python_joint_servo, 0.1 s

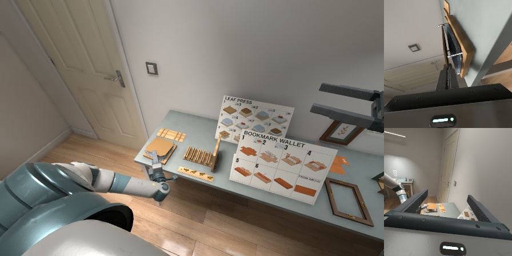R joints 47 16 -7 97 -83 83 -38, 659 -60 574, 11 99 -10, 99 -11 0, 128. L joints 12 47 -68 89 -44 -95 -148, 488 545 63, 64 76 -10, -15 -1 -99, 3. Torso joints 904. Base. Camera 125 45 833, 60 39 -70, 54 -84 0
right.servo_j([0.818, 0.283, -0.116, 1.685, -1.446, 1.440, -0.658])
right.gripper.move(0.128)
left.servo_j([0.201, 0.820, -1.180, 1.557, -0.771, -1.661, -2.587])
left.gripper.move(0.003)
torso.move(0.904)
base.move(0.000, 0.000, 0.000)

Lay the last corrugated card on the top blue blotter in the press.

left.servo_j([0.199, 0.815, -1.179, 1.546, -0.765, -1.649, -2.576])
left.gripper.move(0.018)
